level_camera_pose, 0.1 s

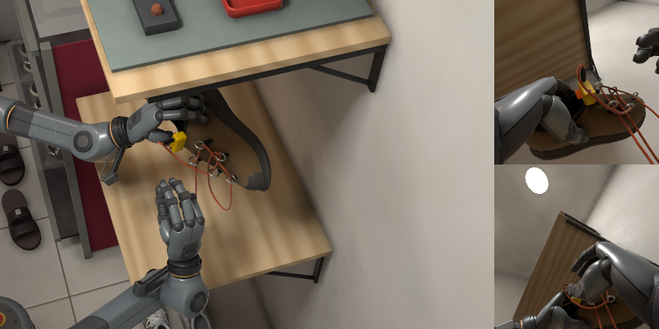R -83 1265 859, -36 -41 84, 39 -88 -26, 24, tips 17 27 123, 25 67 125, 6 67 125, -13 40 67. L -29 1249 1000, 98 18 3, -17 98 -7, 57, tips 12 -7 123, 26 -77 124, 6 -82 124, -16 -86 121. Camera 1558, 4 81 59, 100 -5 0
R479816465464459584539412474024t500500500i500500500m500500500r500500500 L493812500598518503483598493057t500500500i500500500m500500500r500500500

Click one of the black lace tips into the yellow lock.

R478819460473459587551417476024i500501500 L493811500599517502483598493042t509447484i498524494m500511498r501508499
